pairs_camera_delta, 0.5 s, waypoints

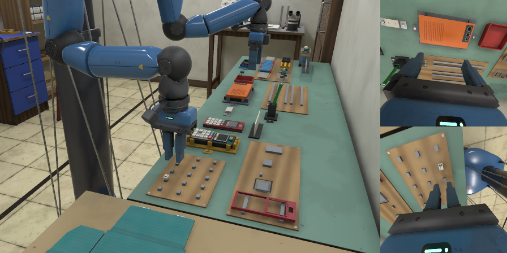R -38 68 780, -2 90 43, -93 -17 32, 18. L 252 -245 1257, -2 91 42, 36 -39 85, 94. Base. Camera 440, 2 -91 -42

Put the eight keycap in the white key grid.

R: position x=-18 y=+23 z=-33 rotation rx=-0.5 ry=+0.4 rz=+0.5 | L: position x=+0 y=+0 z=+0 rotation rx=+0.2 ry=+0.1 rz=-0.1 | base forward=+0 left=+0 turn_left=+0.0
